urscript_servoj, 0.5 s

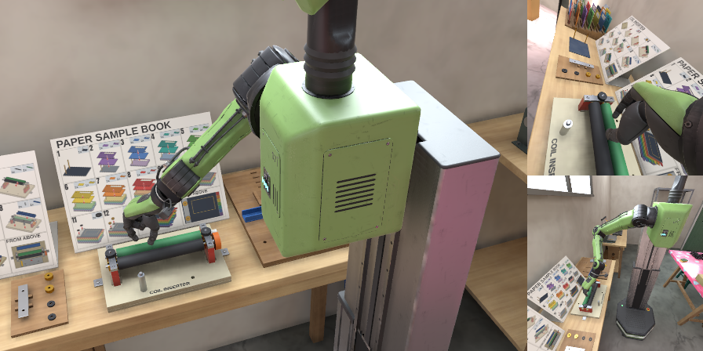R joints -42 58 108 -44 84, 302 -460 117, 4 -3 -100, 81 -58 4, 13, tips 15 27 124, 15 66 126, 6 43 74, -10 40 66. Torso joints 899. Base. Camera 339 633 1052, -24 -78 -58, -95 31 -1
servoj([-0.7319, 1.0192, 1.8898, -0.7662, 1.4734])
rq_move(221)
set_thumb([0.015, 0.027, 0.124])
set_index([0.015, 0.066, 0.126])
set_middle([0.006, 0.043, 0.074])
set_ring([-0.010, 0.040, 0.066])
set_torso([0.899])
set_base([0.000, 0.000, 0.0000])

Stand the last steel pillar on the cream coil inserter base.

servoj([-0.7362, 1.0225, 1.8920, -0.7657, 1.4778])
rq_move(222)
set_middle([0.006, 0.044, 0.074])
set_base([-0.058, 0.000, -0.0005])
